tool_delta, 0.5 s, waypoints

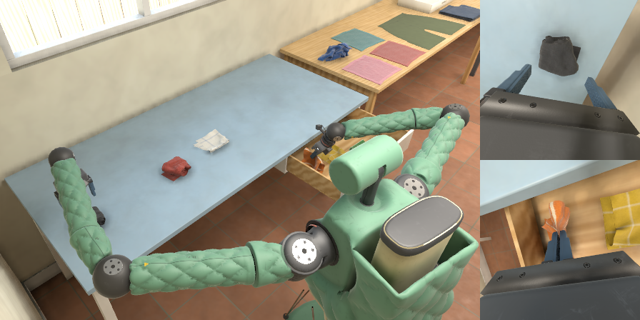R 361 1280 1489, -36 90 24, 72 11 68, 3. L -627 1090 1016, 0 100 1, -73 1 -68, 105. Base. Camera 2031, -1 66 75, 100 1 0

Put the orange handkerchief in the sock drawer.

R488547529522500510502 L500500500 B500500500
